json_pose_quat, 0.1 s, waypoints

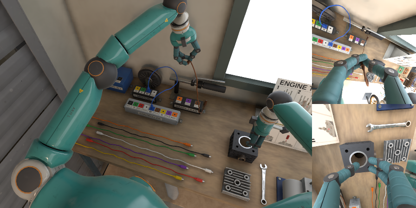R 507 -353 931, -4 2 -100, -100 1 4, 20, tips 0 -19 145, 12 18 146, -12 18 146. L 636 -31 1160, 18 -23 -96, 34 -90 28, 0, tips 0 6 143, 12 0 144, -12 -14 147. Base. Camera 5 -138 1685, 57 22 -79, 34 -94 -2
{"right": {"position": [0.507, -0.353, 0.931], "rotation": [0.010, 0.704, -0.710, -0.022], "gripper": 0.020, "thumb": [0.000, -0.019, 0.145], "index": [0.012, 0.018, 0.146], "middle": [-0.012, 0.018, 0.146]}, "left": {"position": [0.636, -0.031, 1.160], "rotation": [0.132, 0.972, 0.182, 0.066], "gripper": 0.000, "thumb": [0.000, 0.006, 0.143], "index": [0.012, 0.000, 0.144], "middle": [-0.012, -0.014, 0.147]}, "base": [0.000, 0.000, 0.000]}

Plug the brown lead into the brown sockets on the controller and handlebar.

{"right": {"position": [0.508, -0.352, 0.932], "rotation": [0.004, 0.702, -0.712, -0.024], "index": [0.012, 0.019, 0.147]}, "left": {"position": [0.643, -0.049, 1.203], "rotation": [0.090, 0.977, 0.086, 0.175], "thumb": [0.000, -0.003, 0.139], "index": [0.012, 0.004, 0.142], "middle": [-0.012, 0.001, 0.141]}}
